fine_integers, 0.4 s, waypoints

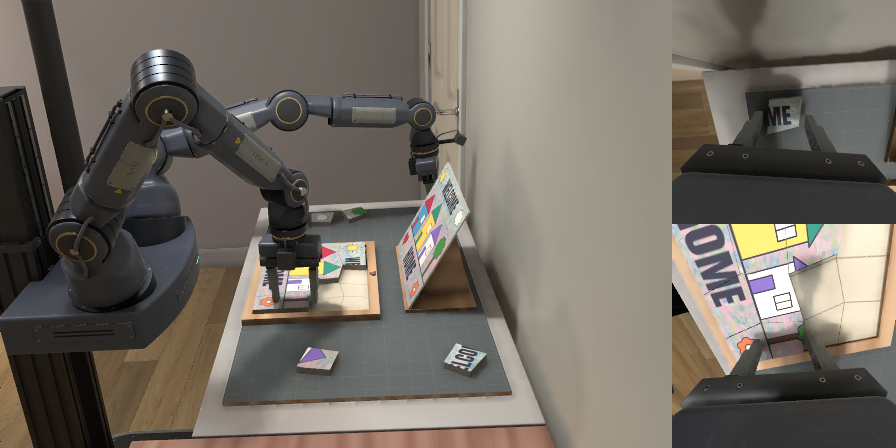R 409 -143 43, 0 0 -100, 99 -14 0, 65. L 728 301 48, 15 -2 -99, -16 -99 0, 60. Base. Camera 535 -1330 697, -3 92 -39, 100 1 -6
40879,-14316,4251,23718,20540,32,6475,72835,30139,4809,31143,-2435,2327,6024,0,0,0

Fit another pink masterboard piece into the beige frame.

40900,-14570,4997,23713,20545,33,6775,72841,30149,4794,31145,-2434,2326,6023,7,-3,1
